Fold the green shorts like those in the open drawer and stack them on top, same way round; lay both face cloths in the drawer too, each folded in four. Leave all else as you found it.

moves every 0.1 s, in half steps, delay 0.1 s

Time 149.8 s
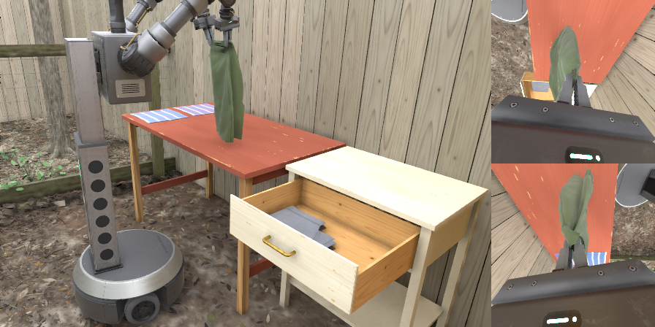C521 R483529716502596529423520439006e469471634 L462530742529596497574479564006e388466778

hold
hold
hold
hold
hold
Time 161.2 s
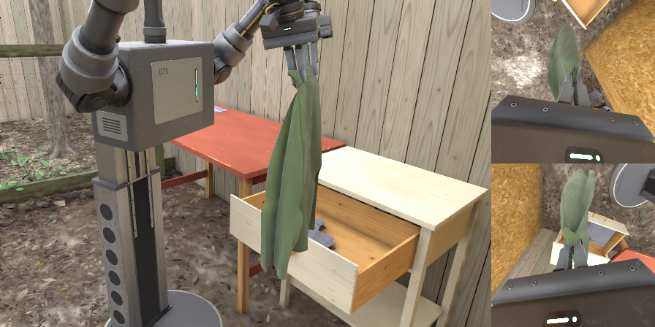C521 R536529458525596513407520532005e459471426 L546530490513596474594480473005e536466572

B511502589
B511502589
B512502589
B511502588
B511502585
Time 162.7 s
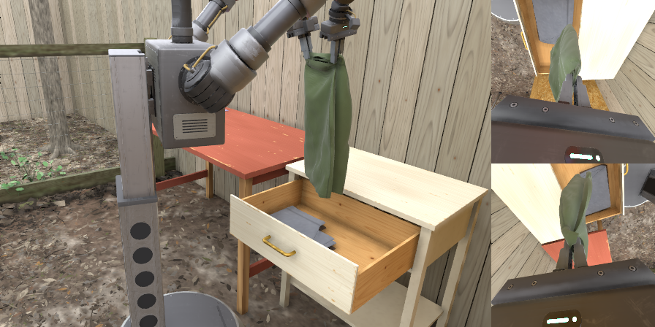C521 R576529567506596528415520450005e551471488 L559530596528596493582480554005e491466641

B504502542
B503502535
B503502530
R500498496 B502502523
L500500498 B501502515
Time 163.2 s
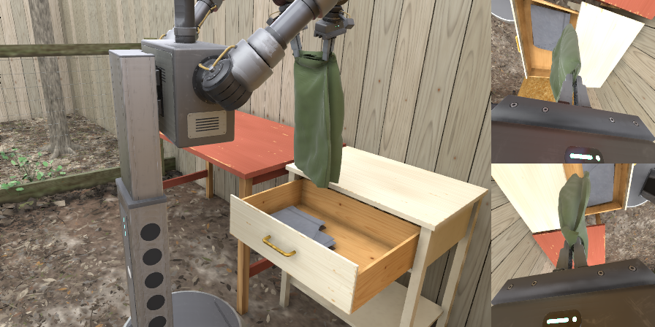C521 R573529586502596528423520439005e559471504 L552530612529596497574480565005e478466648

R502498494 L502500496 B500502509
hold
R500498496 L500498498
hold
hold
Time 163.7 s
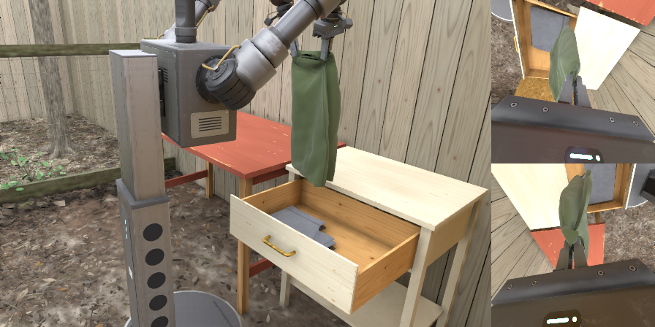C521 R573529589502596529425520437005e561471507 L551530615529596498572480567005e476466648

L498500502500500500500
hold
hold
hold
B500500500
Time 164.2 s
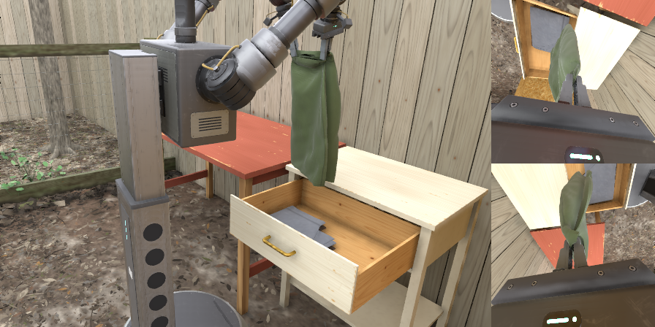C521 R572529590502596529425520437005e561471507 L551530615529596498572480566005e476466648

hold
hold
hold
hold
hold
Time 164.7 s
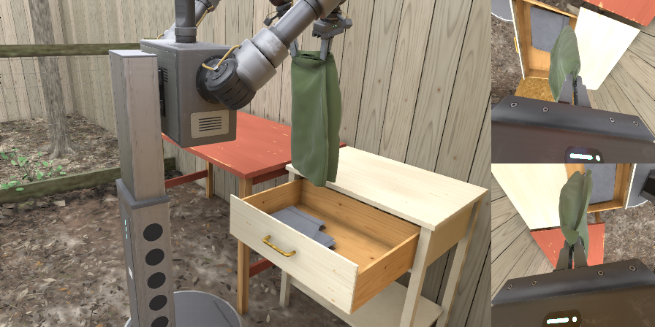C521 R572529590501596529425520437005e561471507 L551530615529596498572480567005e476466648

hold
hold
hold
hold
hold
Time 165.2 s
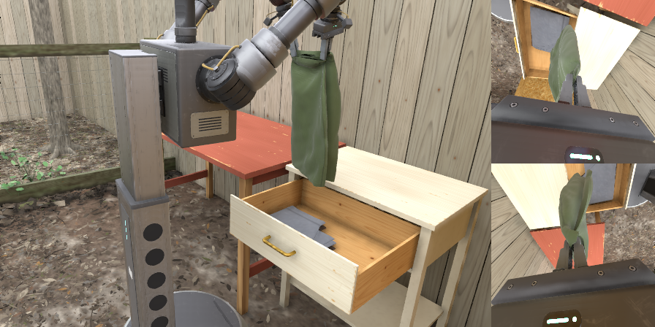C521 R572529589502596529425520437005e561471507 L551530615529596498572480566005e476466648

hold
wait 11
R513530507500500500500 L508530501502500504500
R525560514498500502500 L518560505507502510500
R537582519 L526582506509502511500
R542582521498500502500 L529582508509502511500
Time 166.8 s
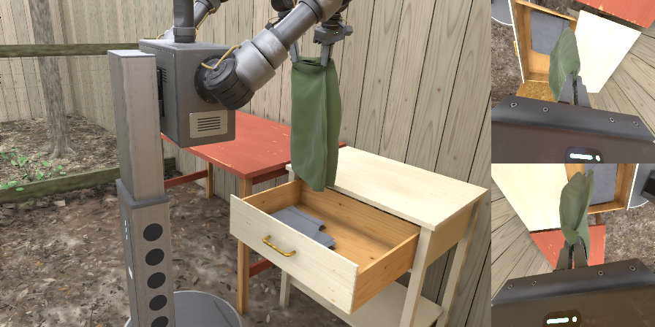C521 R575536591501596528425519437005e563474509 L552537616526597500573481565005e479469648

R537580517 L524580506509502511500
R529576516500500500500 L518576505509502511500
R519570511500500502500 L512570503507500508500e541530485
R510568505 L506568502504500506500e532528494
R506568502500500504500 L502568502502498506500
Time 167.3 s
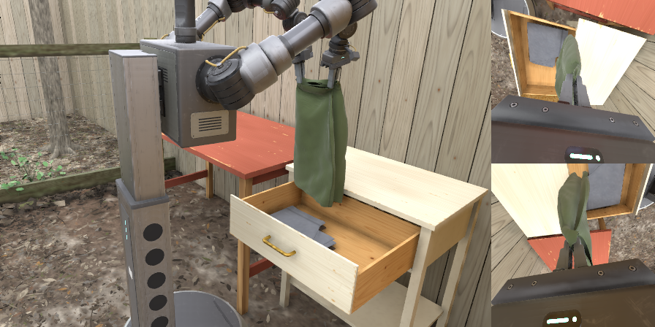C521 R583556595499596527424517437005e571486515 L558556617517598506576483563005e492477644

R504568500e522536500 L502568500502498506500
R502566502500498504500e520536501 L502566502502498506500
R502566502e518536503 L502566500
R502566500500498504500e520542505 L502566500502500504500
R500564498e520542499 L498566498502500506500
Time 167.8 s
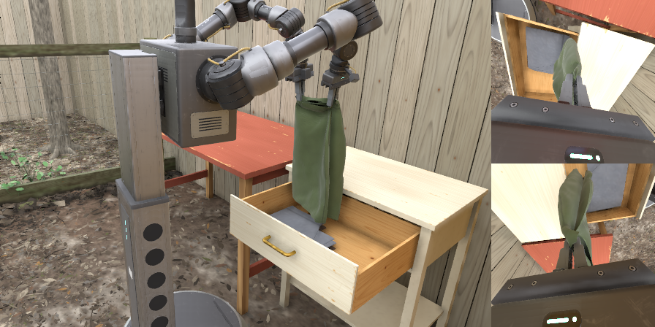C521 R584573596496596527424515436005e577495516 L559573617513599508576485563005e499485644

R477558480498500506500e519534485 L479560483501498508500
R453550459499500508500e520528469 L455552465499498510500
R436542446497500508500e519522461 L441544452497500510500
R432542443497498508500e517524463 L436542450497500510500
R436546446495498508500e514526473 L443544456497500510500
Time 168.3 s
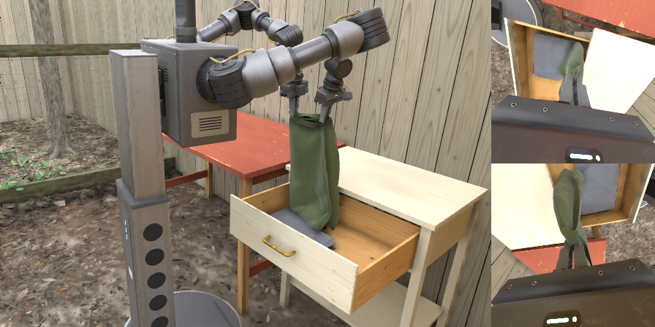C521 R575587588491596525424510436005e582504511 L551587610506600508577491564005e505493644

R445546454495500508500e514528475 L451546463499498510500
R451546459497500508500e513528479 L458546467499500510500
R451546459497500508500 L458546467499500508500
R449546457497500508500 L455546465499500508500
R451540461496500506500 L458542467499500508500
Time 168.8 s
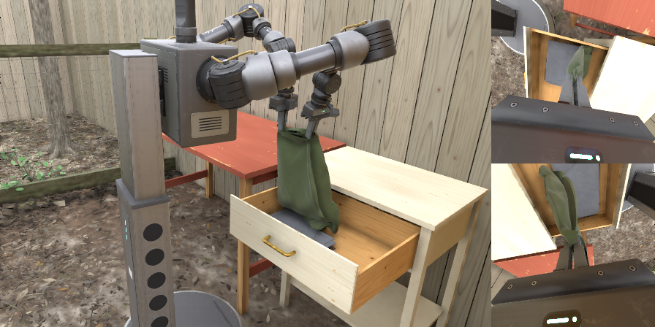C521 R562598577485596522423503436005e585510505 L539598601499600506577497564005e509500643

R468526474 L472528478498500506500
R487510489
hold
hold
R498498500
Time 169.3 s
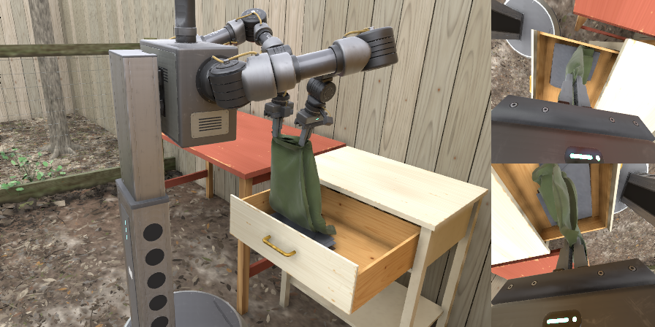C521 R557603573483596521423500436005e586515503 L535603598496600505577500564005e512504641

hold
hold
hold
hold
hold
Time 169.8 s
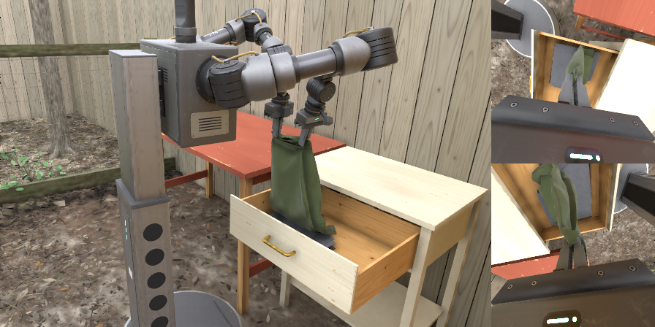C521 R557603573483596521423500436005e586515503 L535603598496600505577500564005e512504641

hold
hold
hold
hold
hold
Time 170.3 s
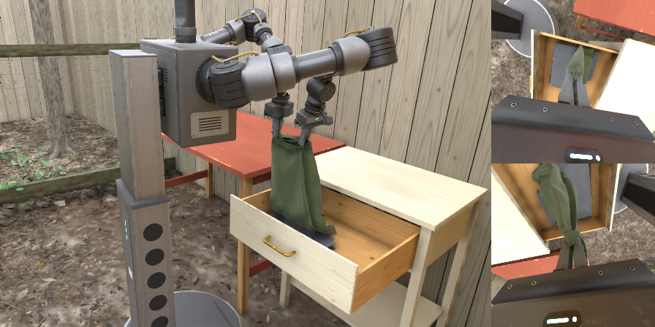C521 R556603573483596521423500436005e586515503 L535603598496600505577500564005e512504641

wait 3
R523464510502498498500 L519464509500498498500
R546428523502498496500 L539428517502498496500
R560404530502498494500e480434495 L552404523502500494500e470432494
R558404530502500494500e478436502 L550406523502500494500
R560404528504500494500e476440502 L550406523501500492500
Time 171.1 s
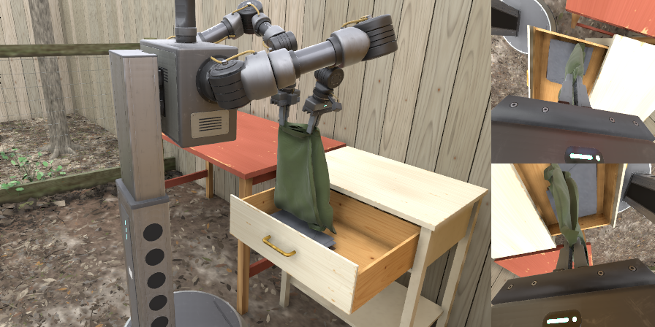C521 R565590577485596522424503435005e584508502 L543590601499600506577497564005e508497641

R560412528504500494500e478448505 L552412523503500492500
R566442526501500492500e483466513 L560442520503500492500
R570476521501500492500e491486521 L565478516504500494500
R573498519501500492500e496500522 L569502513502500494500
R575502519501500490500e496500524 L571504515501500492500
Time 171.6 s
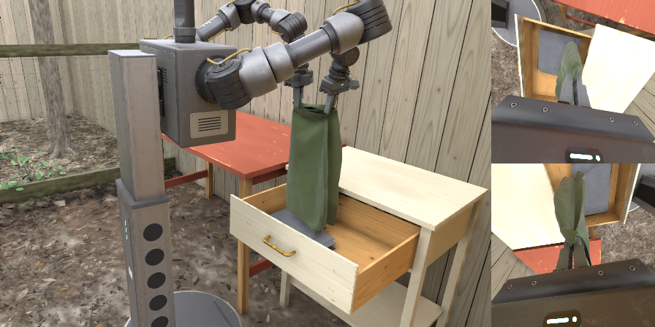C521 R581575583490597524424508435005e580498505 L556575606505600508576491564005e505487636

R573502519501500490500e496502526 L569502513501500492500
R565502518501500490500 L561502512503500492500
R543510513499500492500 L541510507
R522520504498502494500 L518522503
R508528501496502494500 L506528502500500498500
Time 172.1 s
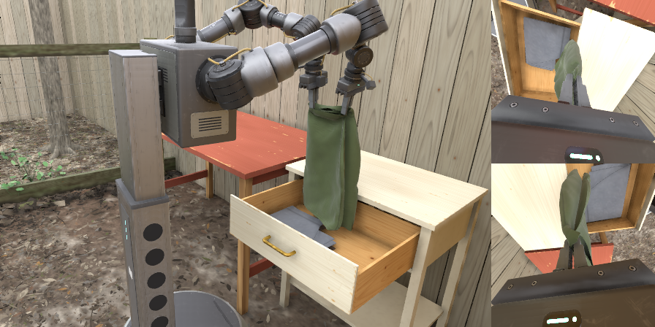C521 R596577587497597524425513435005e579498511 L571577608510599509576487564005e510491630

R498530496 L498530498
R468532478494500498500 L473534482498500502500
R439534454492500503500 L445538464494500506500
R420538439490500503500e510506465 L426540451495500508500
R416540440490500505500e510510469 L424540449495500508500
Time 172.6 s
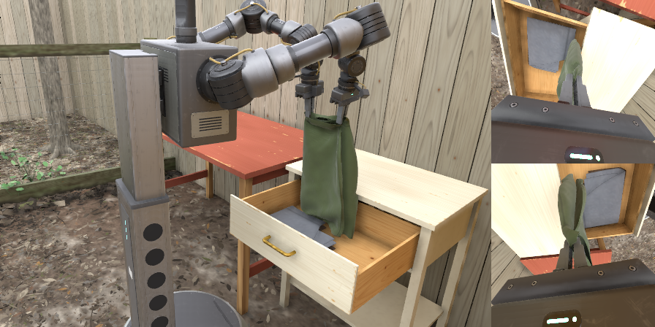C521 R589586582498598519424511436005e581502510 L565586604508599507576490564005e511496632

R420542451490500505500e509512481 L429542457494500506500
R427546461492500507500e511520485 L434546468494500506500
R432548469494500506500e510522493 L438548476494500506500
R434548468494500506500e510526497 L438548476494500506500
R434546466494498506500e508526501 L438546474494498506500
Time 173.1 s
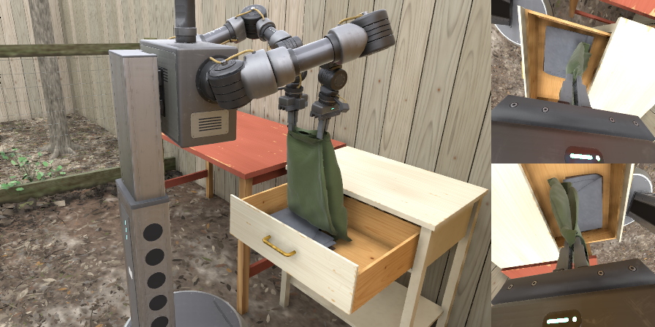C521 R571597571494599513424504436005e583505505 L548597595503600503577496564005e512501637

R436542468496498506500e508526503 L440544474496500506500e507526508
R458528479 L463528483498500504500e506514502
R481512491 L483512493
hold
hold
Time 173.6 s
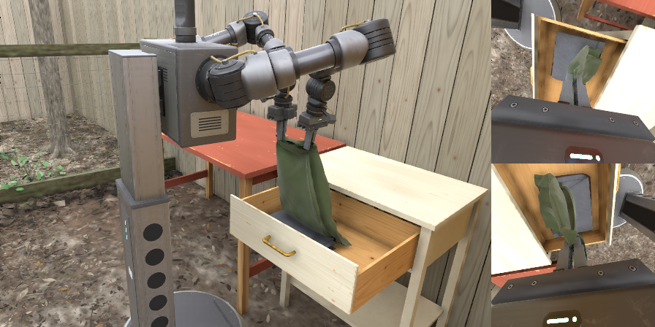C521 R561604566491599511424500435005e585510505 L539604591500600500576500564005e513506639

hold
hold
hold
R500498500498500500500 L500498500
hold
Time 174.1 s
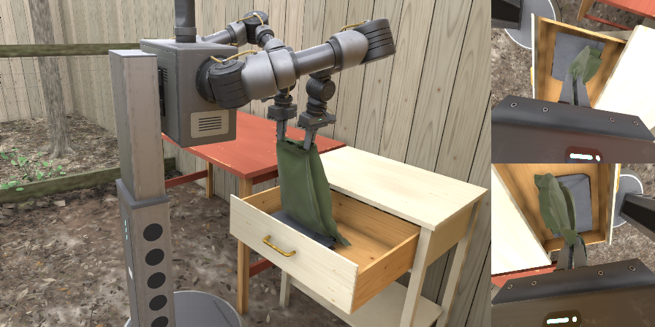C521 R561604566491599511424500435005e585510505 L539604591500600500576500564005e513506639

hold
L498498500
hold
hold
hold
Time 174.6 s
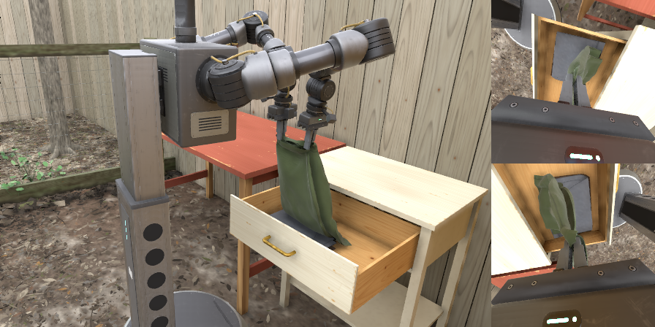C521 R561604566491599510424500435005e585510506 L539604591500600500576500564005e513506639

hold
hold
R475508490 L473508490
R448518479498500498500 L448518479
R432524473 L432526473
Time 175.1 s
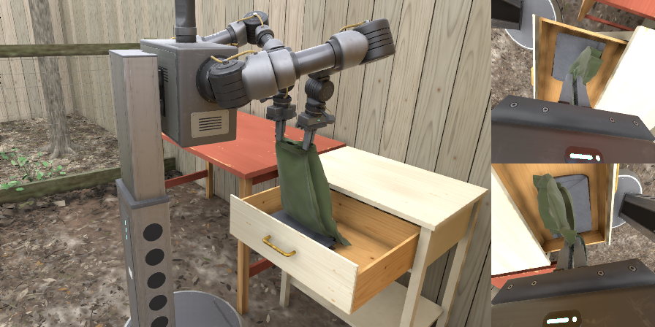C521 R558605565491599510424500435005e585510506 L536605590500600500576500564005e513506639

R430524473498500498500 L430526475
R432524473498502498500 L430526475498500502500e509514487
R436524472 L436524476
R459514483498500498500 L459514485
L481506493
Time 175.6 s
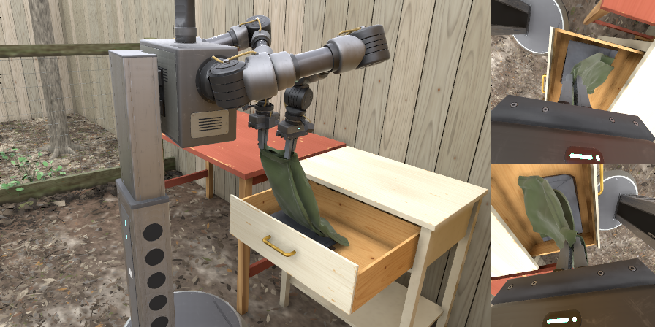C521 R542611559493599509423500436005e585514513 L520611584500600500577500564005e516510636

hold
hold
hold
hold
L498498500
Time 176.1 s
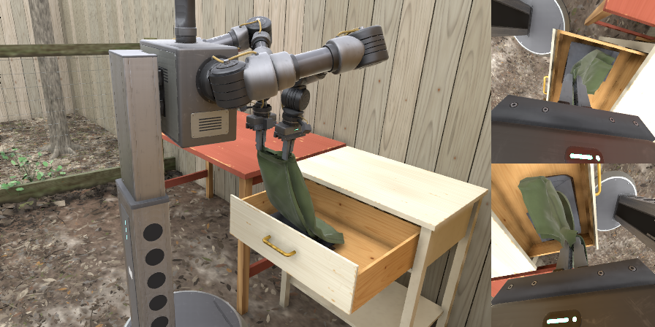C521 R541612558493599508423500436005e584515515 L519612583500600500577501564005e516511636

hold
hold
hold
hold
hold
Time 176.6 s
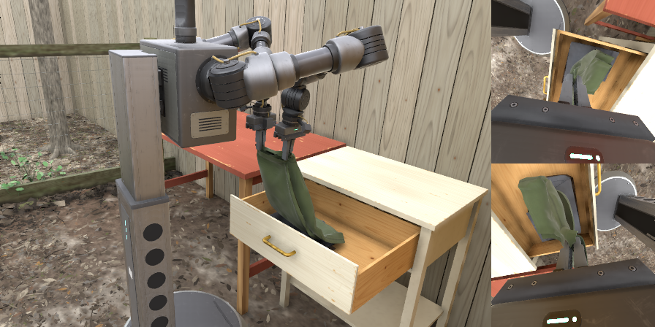C521 R541612558493599508423500436005e584515515 L519612583500600500577501564005e516511636

hold
hold
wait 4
R485508489495500508500e500502500 L485508489494500506500
R470516478487500515500e502514504 L470516478489500513500
R462522471483500519500e504524506 L460522471485500519500
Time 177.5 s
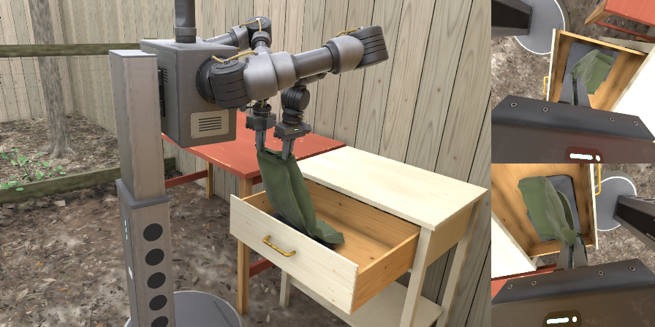C521 R540612558492599508423499436005e584515515 L519612583499600499577502564005e516512636

R464520472483500519500e504528506 L460520471485500519500
R464520472485500519500e504528504 L460520471485500519500
R466520474485500517500 L462520473485500517500
R477512482491500511500 L475512482491500513500
R489504493 L489504493
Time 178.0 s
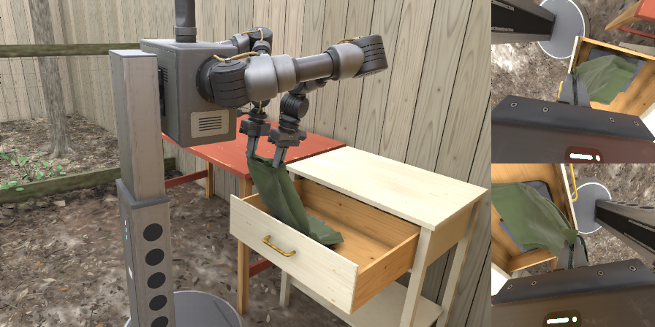C521 R531618551477597495425479437005e585521516 L509617575484598486575521563005e517521639

R498498498498498502500
hold
hold
L498500500498500500500
hold
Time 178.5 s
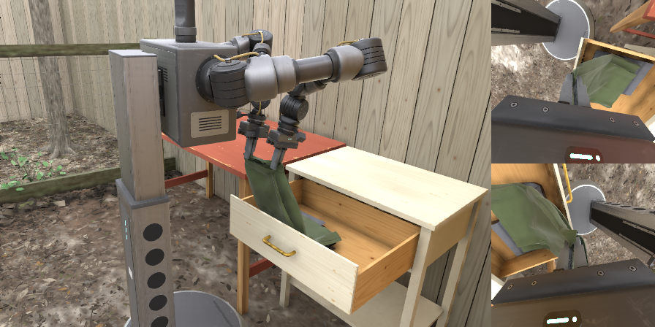C521 R530618550474596492426475437005e585522516 L508618574482597485574524563005e518523640

hold
hold
hold
hold
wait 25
R511524513512502495500 L513524513508500495500
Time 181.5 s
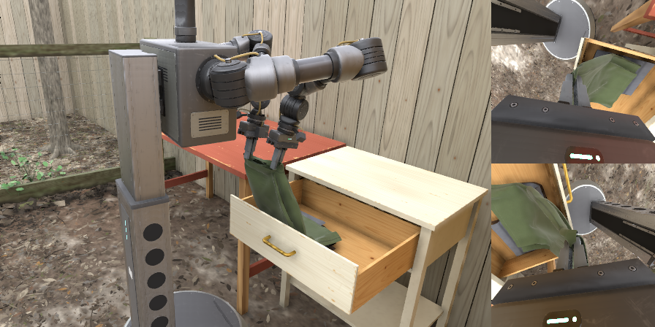C521 R530618550474596492426475437005e585522516 L508618574482597484574524562005e517523640

R524548524522504493500 L528548528515500489500
R534564532527504490500 L537564536521502485500
R538560533527502490500 L539560537521502483500
R545548541525502488500 L547548543519500485500
R553532548523500488500e506532476 L554532550517500485500
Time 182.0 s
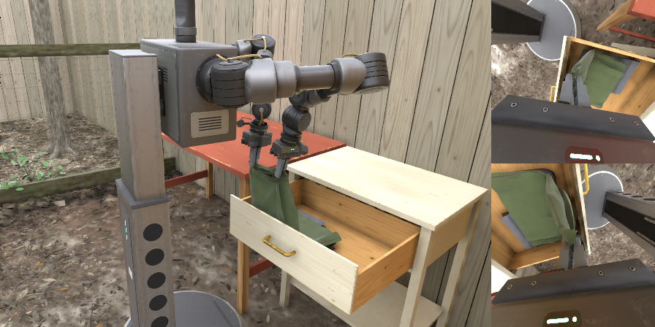C521 R536629556480598508424489436005e588533511 L514629580490599496576510564005e520528636

R560524554521500487500e505522480 L560524556517500485500e502498496
R562522554519500487500e505524484 L562522556517500485500e503496490
R564524554519500487500e503524486 L564522556517500487500
R564526552519500489500e501526486 L564524552517500487500
R560534550517500489500 L560534550515500487500e501538508
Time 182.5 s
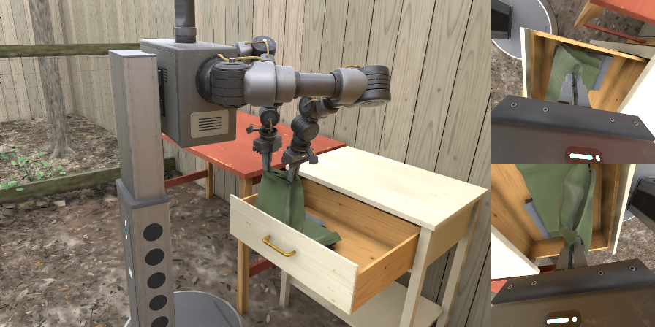C521 R550636568489596524424508436005e589540507 L528636593502600509577493564005e520529634

R555544546515500489500 L553546546511500487500e499556514
R553552546515500489500 L549554547511500487500
R553554544515500489500e500534496 L551554547511500485500e496556506
R553552542513500489500e492550503 L551552543511500485500e495562510
R551554543513498489500e490556505 L549556543511498487500e493566509
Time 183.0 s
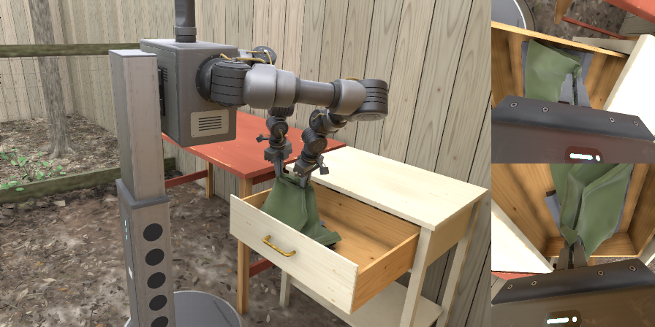C521 R564647580497593536425522438005e588549506 L542647605512597519575478562005e520540636

R547566541511500489500e487564509 L547566541509500487500e488578507
R545576539511500489500e483562517 L545578537509500489500e486582501
R541584535509500489500e477568522 L541586535509500489500e482592499
R538584533509500489500e476568524 L536586532509500489500e481586491
R530572524e475556522 L528574524e479574493
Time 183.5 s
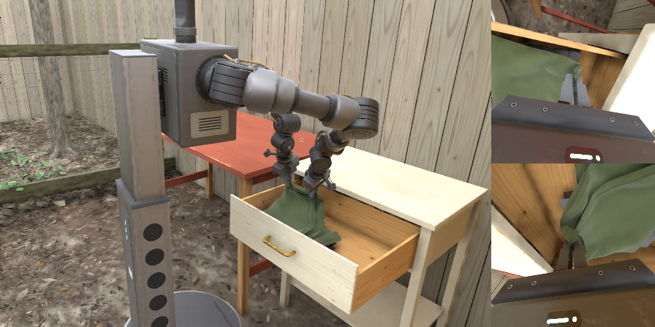C521 R575664589504590544428533439005e584564510 L554664615521594527573467560005e517559637

R519562515e477546520 L517562515e481562493
R511554509502500498500e479540517 L511554509
R509550507e481538517 L509550507
R506530506e487524511 L506532506
Re494510504
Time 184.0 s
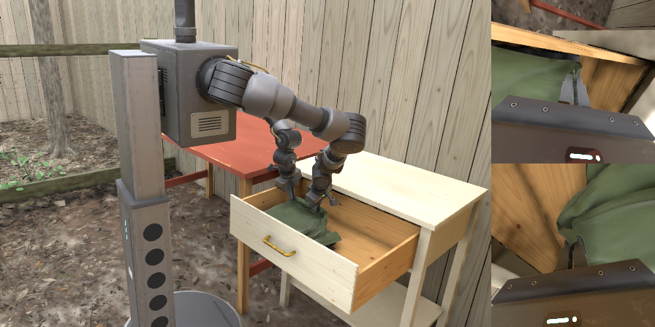C521 R580679593507588547429537440005e579575515 L559679619524593529572463559005e513573634

R500500500
hold
hold
hold
R502510500 L500512500502498498500
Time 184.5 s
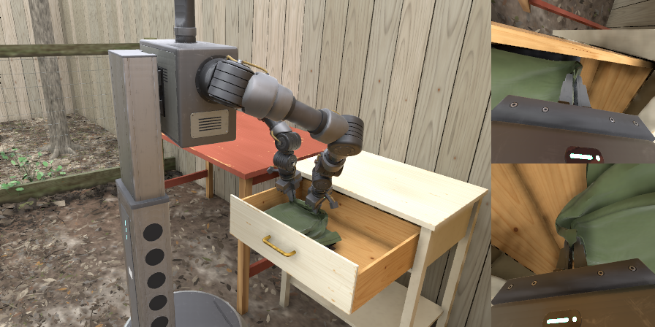C521 R580681594507588547429537441005e578577515 L559681619524593529572463559005e513574634

R502520502500500498529 L500522500502498498529e491526493
R500520500 L500522500
R500510500
hold
R502498502 L500498500
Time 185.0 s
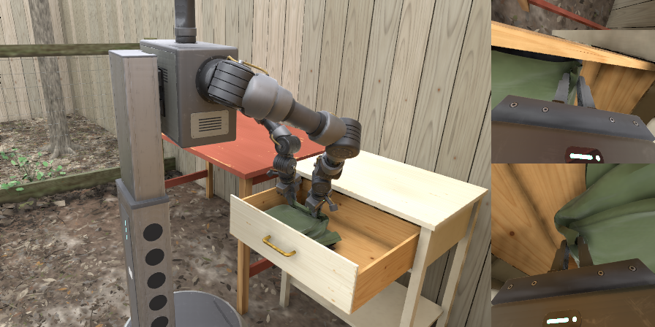C521 R581684594508588547429538441025e577579516 L559684619524592530571462560023e512578633

L502498500
R502494504 L502494502
R500480502 L502480502
R502462502 L502462502
R502452500 L502452502
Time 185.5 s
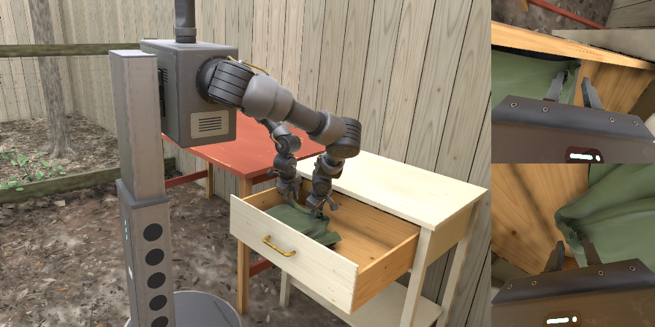C521 R581683594508588547429538441034e577578516 L559683619524592530571462560034e512577634

R500448498500500500516e520460493 L500448498500500500516
R499436482494502502500e525444488 L489436493496500502500
R496420466486502503500 L479420485490500507500
R493412452482502503500 L471412482489500509500
R492408448480502503500 L469408480489500509500e504436534
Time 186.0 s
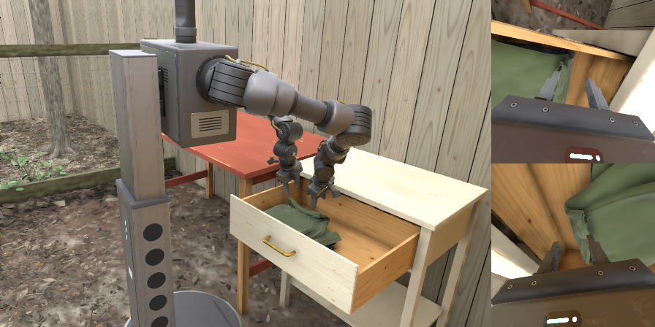C521 R581668591507590543428535440050e583566513 L558668618523593527571465561050e513567640

R492408448480504503500 L468408478489500509500e504432530
R493408450480504505500 L470408478489502511500e508414524
R492410448480502505500 L468410478487500511500e505414520
R492408448480502505500 L466408478489500511500e505404514
R492408448480502503500 L466408478489500511500e499410516
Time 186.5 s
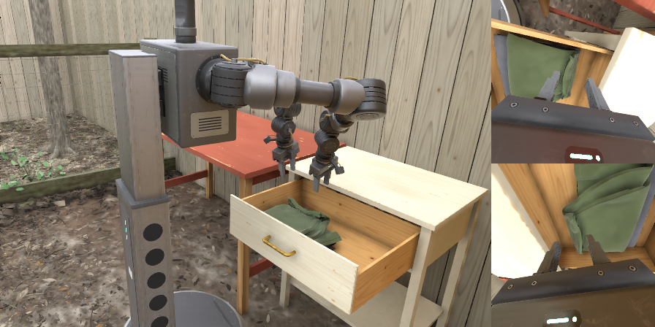C521 R579646579506596529426523437050e588546508 L551646613516597517574476563050e515549647

R490408449480504503500e502448496 L468408478489502511500e495406510
R492408448480504503500e497416490 L468410478487500511500e491406511
R493414452482502505500e493412492 L471416480489500511500e489418509
R496442468488502503500 L479444485492500507500
R495476486 L489476493
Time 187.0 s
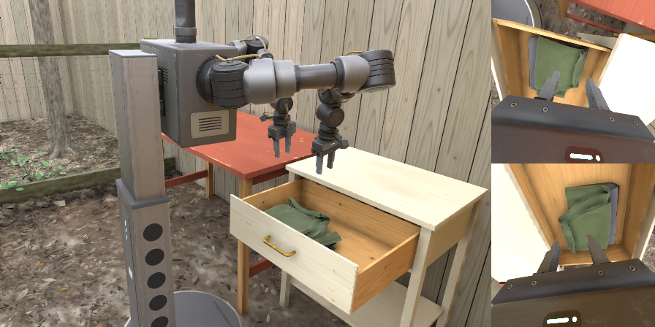C521 R578624567504599514424512436050e588527505 L543624608509599508576488564050e513527650

hold
hold
hold
hold
R502532522504498502512 L511532509502500500512
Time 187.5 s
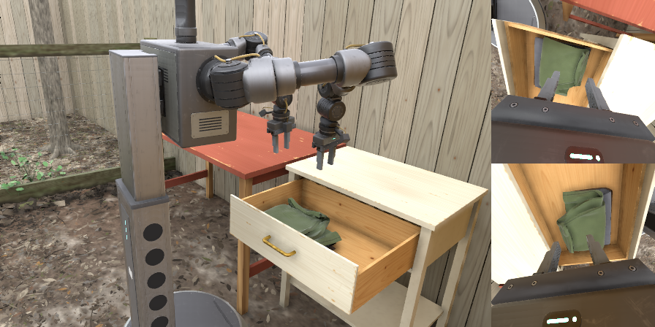C521 R577621565503599511423510436050e588524504 L542621607507600507576490564050e512525651

R505566544510498501500 L525564518504500498500
R508590558514498503500 L536588524506500498500
R508588560516498503500 L538588523508500495500
R506586558514498501500 L534586522508500495500
R504584556514498501500e492570529 L531584520508500495500e508558477
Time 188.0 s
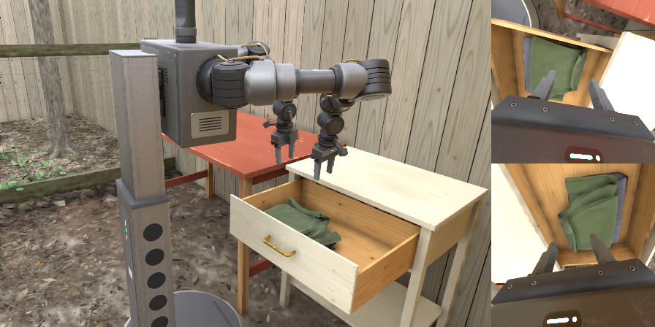C521 R578635575501598519424513436062e588537509 L548635611509599510576487564062e515536649

R504584558516498501500e488570529 L532584522508500493500e508556475
R506586558516498501500e486570525 L534584524508500493500
R508588558516498501500 L536586522508500495500
R508586556514498501500 L533584520506500496500
R509582539510498499500 L525580516
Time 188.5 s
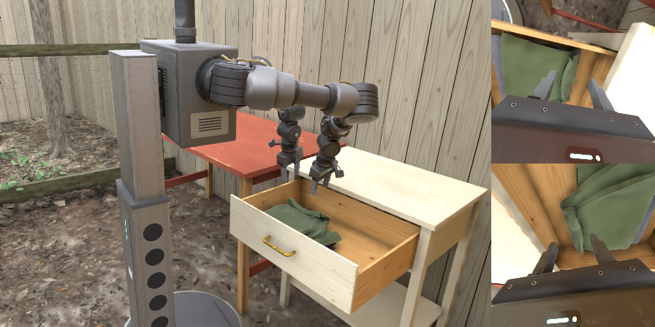C521 R580656588499595531425519437062e585555516 L556656616512598516575480563062e517551642

R508576524 L517576513502500498500e489572481
R509574511 L513576509
R511574509 L509574509
R508566505 L507564508e485562481
R504552504 L504550502
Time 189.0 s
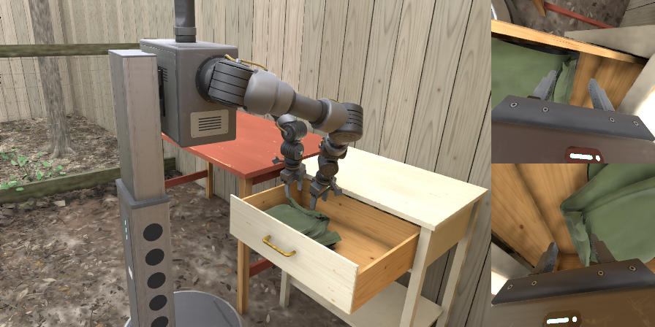C521 R582676595499594534426522437062e578570523 L560676620513597518575478563062e515568636

R502542500 L500544500
R500540500 L500540500
R500526500 L500526500
hold
hold
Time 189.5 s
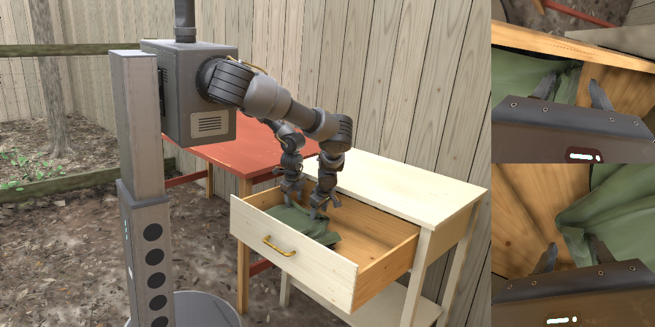C521 R583687595499594535426522437062e573579526 L561687620513597518575478563062e512578631

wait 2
R500500500
R500502500500500500484 L500502500500500500484
R498504500 L500504500
R498506498502500502468 L498508500502500498468
R498506498 L498508500
